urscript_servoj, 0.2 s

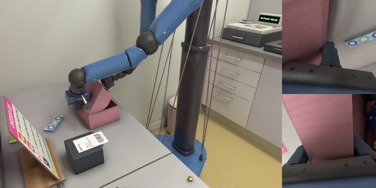R joints -39 -2 89 -67 -41 -16, 557 1 156, 95 0 -30, -30 0 -95, 94. L joints -11 39 37 31 -73 -88, 626 4 72, 0 -49 -87, 100 0 0, 0. Torso joints 775. Base. Camera 814 923 608, -46 -76 -46, -86 51 0
servoj([-0.6864, -0.0302, 1.5524, -1.1627, -0.7182, -0.2807]) # right
rq_move(0) # right
servoj([-0.1834, 0.6727, 0.6543, 0.5341, -1.2668, -1.5322]) # left
rq_move(255) # left
set_torso([0.775])
set_base([0.000, 0.000, 0.0000])

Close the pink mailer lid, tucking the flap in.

servoj([-0.7275, -0.0877, 1.7650, -0.8257, -0.9117, -0.5959]) # right
servoj([-0.1827, 0.6634, 0.6610, 0.5412, -1.2563, -1.5359]) # left
set_base([0.000, 0.000, 0.0001])
